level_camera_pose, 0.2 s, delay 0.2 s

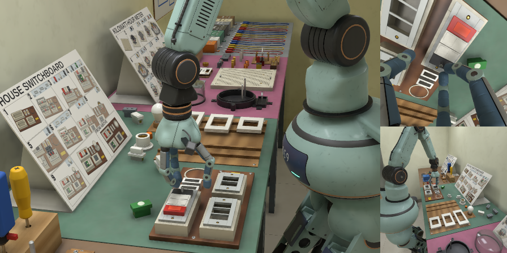R -39 531 961, -1 100 0, -98 -1 22, 37, tips 0 -60 147, 8 5 146, -9 5 147. Base. Camera 611, -1 39 92, 100 3 0
R490633490499600500402499522037t500500500i500500500m500500500 B500500500

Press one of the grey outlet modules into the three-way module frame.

R489631492499600500402499522037t500499500i500499499m501500500
